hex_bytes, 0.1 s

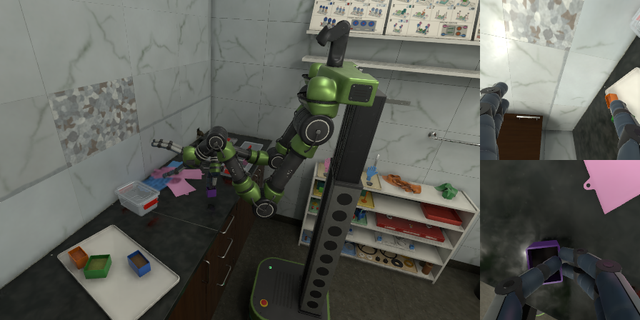R -115 785 1169, -19 98 1, -31 -7 95, 0, tips 0 -6 144, 12 7 146, -12 6 146. L -272 466 857, -99 14 -2, 14 98 10, 126, tips 0 75 145, 12 -74 147, -12 -74 147. Base. Camera 866, 3 46 89, 100 -6 0

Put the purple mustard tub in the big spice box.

800800800800800800FFF8008008008008008008008008008008008008008008000008008008008008008008008008007A56FB7C4
